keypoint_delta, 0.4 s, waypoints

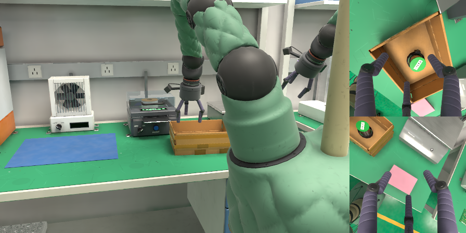R 437 199 1150, -26 79 55, 25 -50 83, 73. L 54 331 1202, -6 99 16, -14 -17 98, 86. Camera 463, 0 26 97, 100 0 0

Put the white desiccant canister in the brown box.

R544591592566517487550518491 L403429414461468529494507548
